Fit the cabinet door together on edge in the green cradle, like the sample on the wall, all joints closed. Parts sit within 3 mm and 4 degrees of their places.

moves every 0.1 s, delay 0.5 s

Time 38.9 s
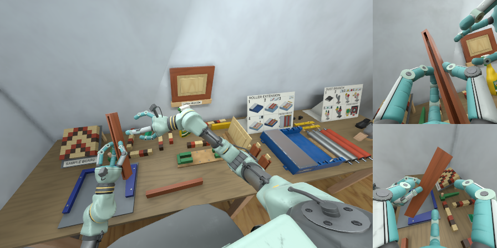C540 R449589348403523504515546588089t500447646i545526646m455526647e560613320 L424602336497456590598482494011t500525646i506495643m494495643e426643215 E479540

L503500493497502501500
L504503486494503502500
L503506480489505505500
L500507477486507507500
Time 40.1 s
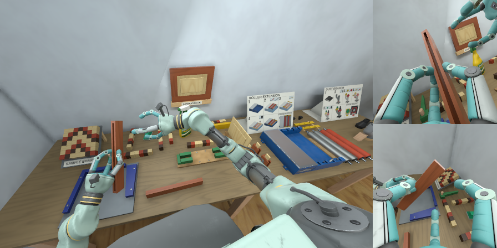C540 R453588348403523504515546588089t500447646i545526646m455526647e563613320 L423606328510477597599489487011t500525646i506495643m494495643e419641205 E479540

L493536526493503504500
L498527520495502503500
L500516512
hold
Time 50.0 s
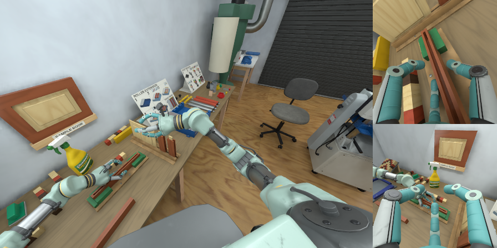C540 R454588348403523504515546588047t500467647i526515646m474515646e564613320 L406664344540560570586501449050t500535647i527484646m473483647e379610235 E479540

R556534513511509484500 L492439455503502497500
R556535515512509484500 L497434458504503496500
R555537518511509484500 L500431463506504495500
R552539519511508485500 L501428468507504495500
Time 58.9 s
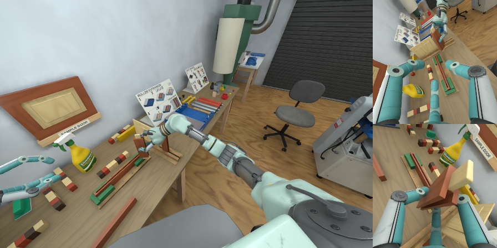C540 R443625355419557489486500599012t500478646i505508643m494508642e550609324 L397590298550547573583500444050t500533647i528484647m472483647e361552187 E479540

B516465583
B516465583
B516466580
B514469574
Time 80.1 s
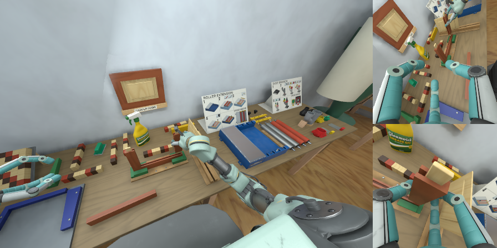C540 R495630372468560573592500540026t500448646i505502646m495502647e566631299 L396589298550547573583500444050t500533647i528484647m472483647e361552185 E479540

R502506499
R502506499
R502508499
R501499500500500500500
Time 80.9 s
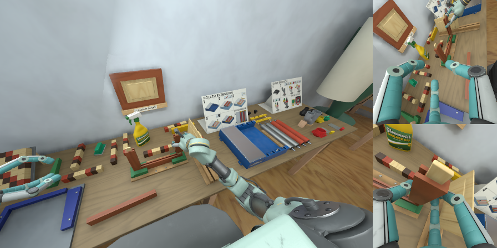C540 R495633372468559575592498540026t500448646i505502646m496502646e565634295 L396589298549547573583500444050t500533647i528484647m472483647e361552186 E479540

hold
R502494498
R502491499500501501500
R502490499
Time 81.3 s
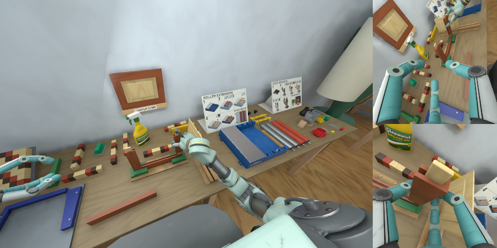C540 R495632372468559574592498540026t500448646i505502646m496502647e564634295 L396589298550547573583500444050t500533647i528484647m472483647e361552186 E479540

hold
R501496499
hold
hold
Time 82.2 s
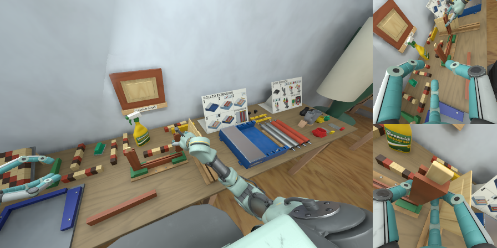C540 R495630372469559575592499539026t500448646i505502646m496502647e563634295 L396589298550547573583500444050t500533647i528484647m472483647e361552185 E479540

R501502499
R500504499
R500505499499500500500
R500506499
R501506499
R502506499
R502506499
R502506499
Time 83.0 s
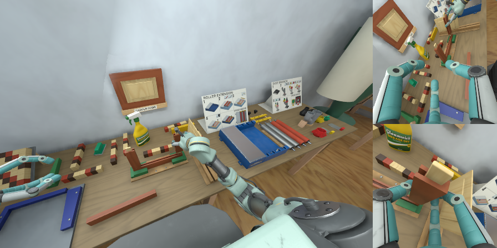C540 R495631372469559574592499539026t500448646i505502646m496502647e563634295 L396589298550547573583500444050t500533647i528484647m472483647e361552185 E479540

R502506500
R501506500
R501506500
R501506499e504499500
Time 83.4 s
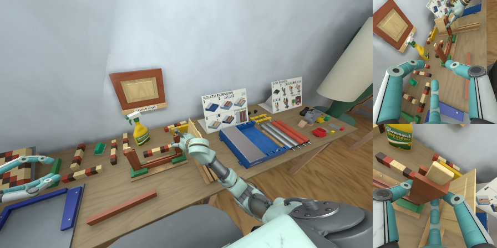C540 R495633372469560574592499539026t500448646i505502646m495502647e563634294 L396589298550547573583500444050t500533647i528484647m472483647e361552185 E479540

R502506499
R502506499
R502506499
R502506499
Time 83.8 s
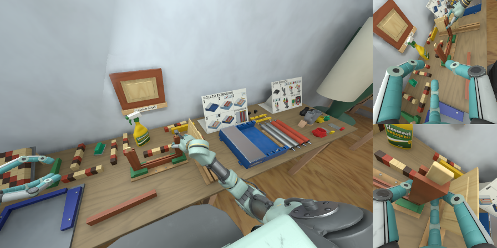C540 R495636372469560574592499539026t500448646i505502646m495502647e564635293 L396589298549547573583500444050t500533647i528484647m472483647e361552185 E479540

R501507499
R501508499
R501499500500500500500
R501498500
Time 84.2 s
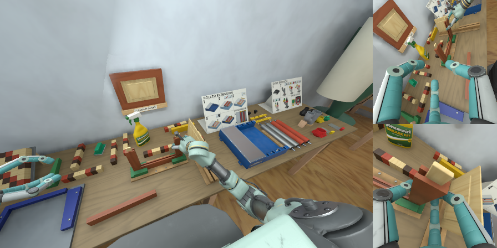C540 R495638372469560574592499539026t500448646i505502646m495502647e565635293 L396589298549547573583500444050t500533647i528484647m472483647e361552185 E479540

R501498500
hold
hold
hold
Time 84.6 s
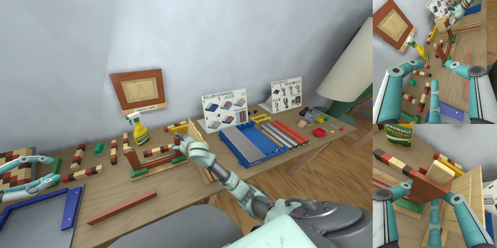C540 R495639372468559574592500539026t500448646i505502647m496502647e566635293 L396589298549547573583500444050t500533647i528484647m472483647e361552186 E479540

Rt500491500i492496493m507496493
Rt500481498i507504500m493504500
Rt500477496
Rt500483497i506506500m494506500
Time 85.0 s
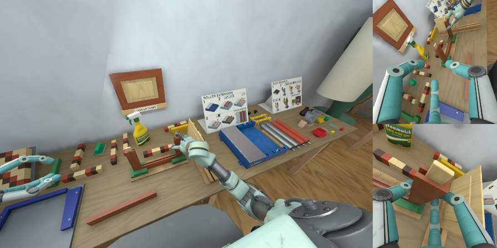C540 R495638372468559574592500539026t500448646i505502646m496502647e565635292 L396590298550547573583500444050t500533647i528484647m472483647e361553185 E479540

Rt500501501i507505500m493505500
Rt500510503i508505500m493505500
Rt500511503i509506501m491505501
Ri508505501m492505501
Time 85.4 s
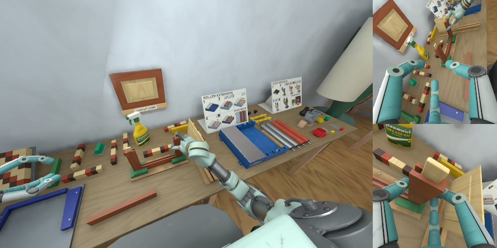C540 R495638372468559574592500539038t500435645i508503645m492503646e565635292 L396589298549547573583500444050t500533647i528484647m472483647e361552186 E479540

hold
hold
hold
Rm499500500
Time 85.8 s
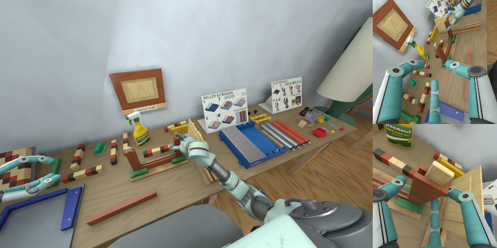C540 R495638372468559574592500539054t500432646i516509646m484509646e565635292 L396589298550547573583500444050t500533647i528484647m472483647e361552185 E479540

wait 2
R504493493
R507485486
R512475474e503503493
R518466466e496507486
R530460472499500500500e496506488
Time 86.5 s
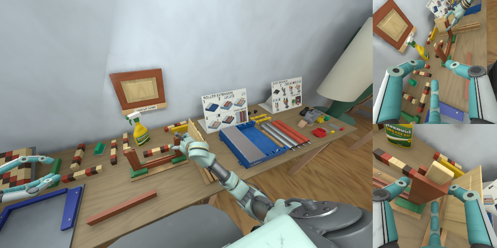C540 R495638372468559574592500539062t500436647i523513647m477513647e565635292 L396589298549547573583500444050t500533647i528484647m472483647e361552185 E479540

R542458485498501501500e502501498
R552458506497502501500e514490515
R555462523496502501500
R549469541496502501500
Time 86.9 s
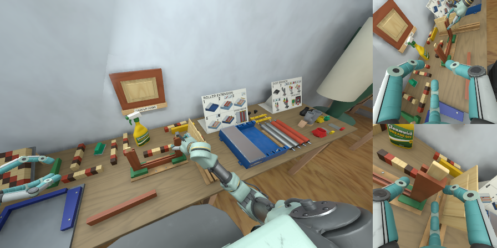C540 R497634368468559574592500539062t500436647i523513647m477513647e566635291 L396589298550547573583500444050t500533647i528484647m472483647e361552185 E479540

R539478554495502502500
R524492560496502502500
R512504559497502502500
R504512549
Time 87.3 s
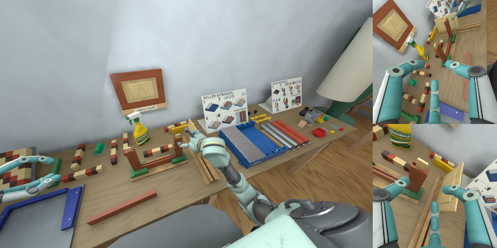C540 R509622364469560573592501539062t500436647i523513647m477513647e567636290 L396590298550547573583500444050t500533647i528484647m472483647e361552186 E479540

R502513537
R501509522
R501505510500500500500
hold
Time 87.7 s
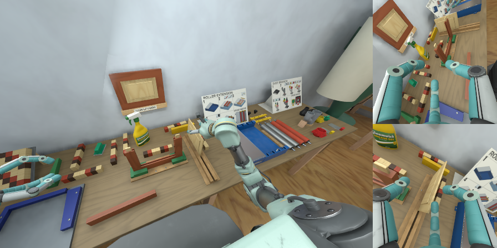C540 R520617381469564570593505536062t500436647i523513647m477513647e572627302 L396589298549547573583500444050t500533647i528484647m472483647e361552185 E479540

hold
hold
hold
hold
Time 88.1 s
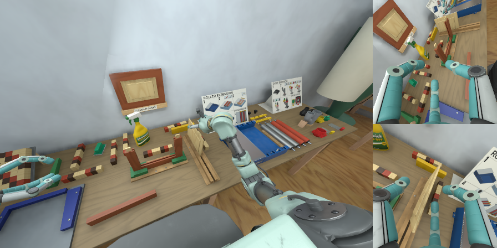C540 R520620391469564570593506536062t500436647i523513647m477513647e571626304 L396590298549547573583500444050t500533647i528484647m472483647e361552185 E479540

R499506504t500514500i503502500m497502500
R496514509t500518500
R495523512t500515500
R494527512t500512500
R495527510t500512500
R497524508t500512500
R498521506t500502499i497498499m503498499
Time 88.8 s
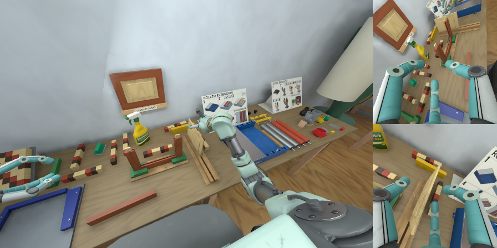C540 R520621392469564570593506536059t500444647i524514647m476514647e570626305 L396589298549547573583500444050t500533647i528484647m472483647e361552185 E479540

R498517505t500508497i488493495m512493495
R499512503t500502500i499499500m501499500
Rt500509499i494496498m506497498
Rt500500501i507504502m493504502
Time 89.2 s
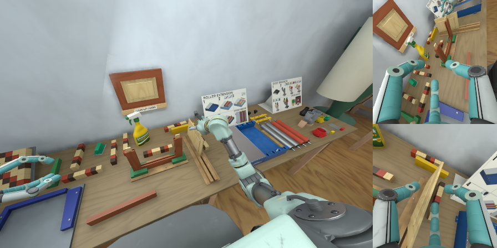C540 R518628395469564570593506536051t500459647i526515647m474515647e569627303 L396589298549547573583500444050t500533647i528484647m472483647e361552185 E479540

Rt500501501
hold
hold
Rt500504500i497498501m503498501
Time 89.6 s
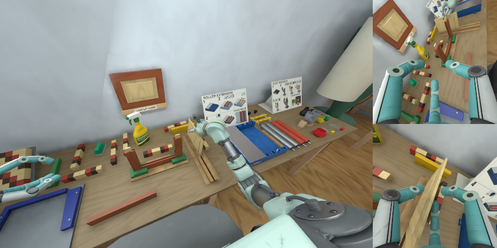C540 R517635397469564570593506536035t500468645i519511644m481511644e568628302 L396589298549547573583500444050t500533647i528484647m472483647e361552185 E479540

Rt500505500
Rt500505500i496498500m504498500
Rt500505500i495497500m505497500
Rt500505500i495497500m505497500
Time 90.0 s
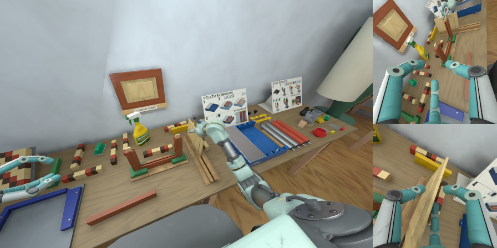C540 R517635397469564570593506536043t500470647i525515646m475514646e568629302 L396589298549547573583500444050t500533647i528484647m472483647e361552185 E479540

Rt500505500i495497500m505497500
Rt500505500i495497500m505497500
Rt500505500i495497500m505497500
Rt500505500i495497500m505497500
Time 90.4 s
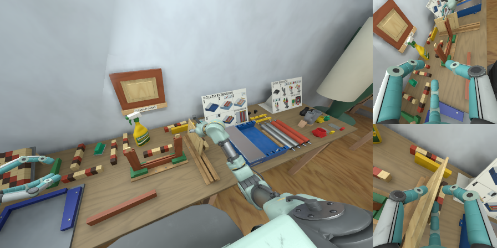C540 R517635397469564570593506536033t500476647i521512647m479512647e568629302 L396589298549547573583500444050t500533647i528484647m472483647e361552185 E479540

Rt500505500i495497500m505497500
Rt500505500i495497500m506497500
Rt500505500i495497500m506497500
Rt500500499i499499499m506496499
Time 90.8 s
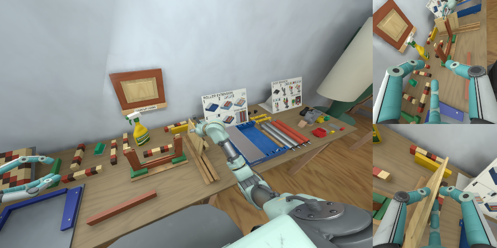C540 R517635397469564570593506536019t500483647i515509647m485509647e568629302 L396589298549547573583500444050t500533647i528484647m472483647e361552185 E479540

Rt500502499i498498499
Rt500513494i486491492m513491491
Rt500522488i475485482m524485481
R501497499t500528482i470482474m529481472
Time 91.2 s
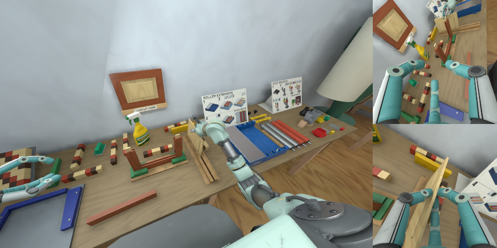C540 R517635397469564570593506536010t500487647i511507647m489507648e568629302 L396589298549547573583500444050t500533647i528484647m472483647e361552185 E479540

R501491499i473482475
R501483499i472482475m528481474
R501471499
R501461499
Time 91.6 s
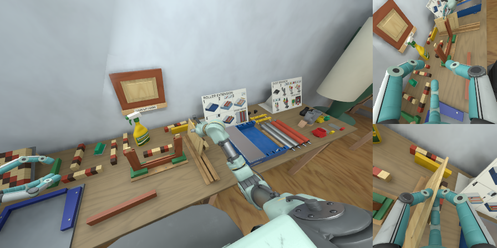C540 R517635397469564570593506536003t500488647i507505646m494505647e568628302 L396589298549547573583500444050t500533647i528484647m472483647e361552185 E479540

R501450499m528482473e497483524
R502441499
R502439499
R502441499
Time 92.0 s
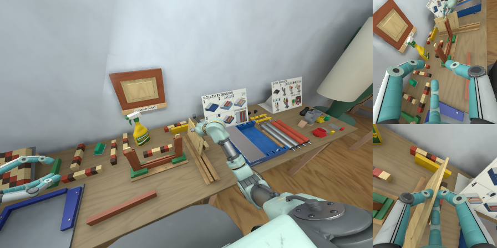C540 R517633397469564570593506536001t500489646i505505645m495505646e568628302 L396589298549547573583500444050t500533647i528484647m472483647e361552185 E479540

R502452499
R502463499
R501477499
hold
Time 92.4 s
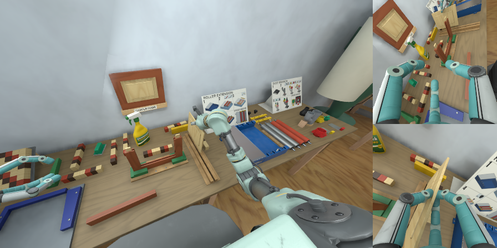C540 R517616397469564570593506536001t500489646i505505645m495505646e566622311 L396589298550547573583500444050t500533647i528484647m472483647e361552185 E479540

hold
hold
hold
hold
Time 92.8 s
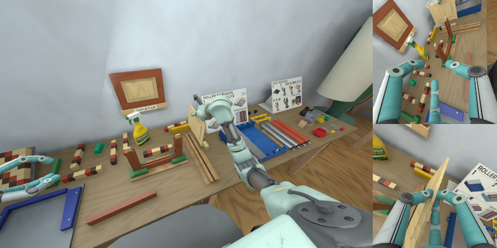C540 R517604397469564570593506536001t500489646i505505645m495505646e565616317 L396589298549547573583500444050t500533647i528484647m472483647e361552185 E479540

R501498498501496500500
R501497498501492500500
R501496497501486500500
R501494497500481500500
R500493496500477500500
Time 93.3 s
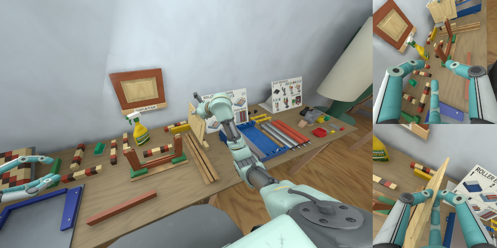C540 R517603397469564570593506536001t500489646i505505645m495505646e564615317 L396589298549547573583500444050t500533647i528484647m472483647e361552185 E479540

R500491495501475500500
R498489494501473500500
R497487493501473500500
R495484492501473500500
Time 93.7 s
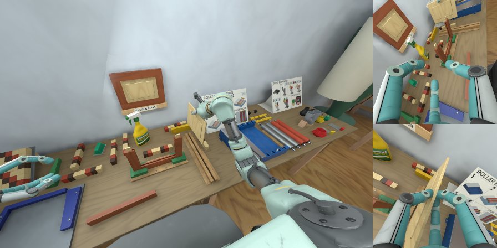C540 R516602397463564568590505544001t500489646i505505645m495505646e568615318 L396589298550547573583500444050t500533647i528484647m472483647e361552185 E479540

R494482490501473500500
R491479488501473500500e501478515
R489475487501473500500
R485468485501474500500
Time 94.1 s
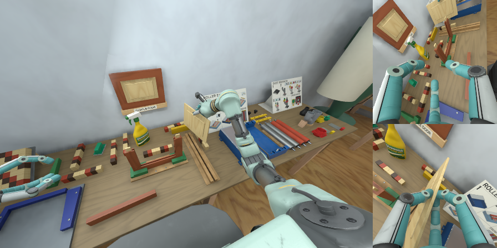C540 R515601396449564558578505563001t500489646i505505645m495505646e572612319 L396589298549547573583500444050t500533647i528484647m472483647e361552185 E479540

R481462483501474500500
R475454481500474500500
R468449479500474500500e480455528
R461447478501474500500e471454528
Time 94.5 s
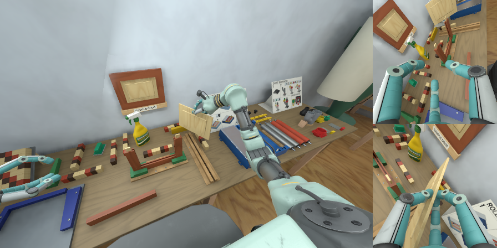C540 R513596393435564542556504582001t500489646i505505645m495505646e576606322 L396589298549547573583500444050t500533647i528484647m472483647e361552185 E479540

R455451476501473500500e464455526
R451461474501473500500e460462521
R451473473501474500500e459470516
R454488472501475500500e459483510
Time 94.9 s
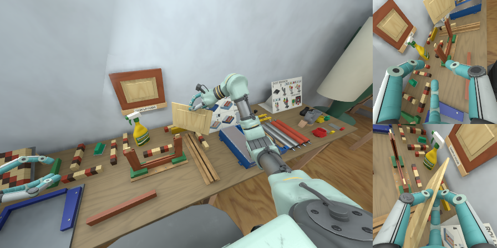C540 R507586388426564523531503595001t500489646i505505645m495505646e575596328 L396589298549547573583500444050t500533647i528484647m472483647e361552185 E479540

R458500472501476500500
R464508473500478500500
R469512475500481500500
R476513479500485500500
